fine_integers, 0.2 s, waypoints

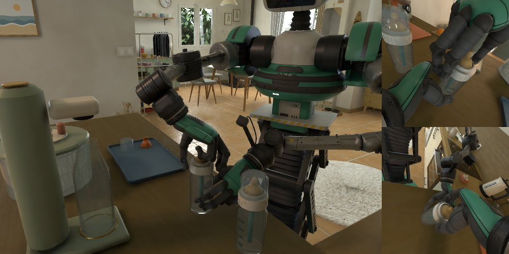R 534 -47 130, 0 1 -100, -58 82 1, 65, tips 15 7 124, 24 86 126, 6 87 125, -10 40 66, -22 39 60. L 531 -42 48, 29 -74 -61, -92 -39 4, 53, tips 16 -13 124, 24 -81 125, 6 -80 125, -10 -42 56, -22 -42 51. Base. Camera 1021 283 429, -76 -57 -32, -60 80 -1
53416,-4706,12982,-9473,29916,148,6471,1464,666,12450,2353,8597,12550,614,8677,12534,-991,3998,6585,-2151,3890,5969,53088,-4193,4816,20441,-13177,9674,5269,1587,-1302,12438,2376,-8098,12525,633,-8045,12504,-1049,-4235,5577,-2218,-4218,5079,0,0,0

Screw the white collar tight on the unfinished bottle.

53465,-4704,13014,-9456,29917,110,5647,1464,1065,12450,2352,8140,12550,614,8162,12534,-996,3995,6575,-2130,3888,5982,53087,-4181,4822,20429,-13158,9668,3825,1811,-4712,11593,2260,-6334,12238,589,-6268,12079,-1071,-4258,5563,-2162,-4175,5106,15,6,1
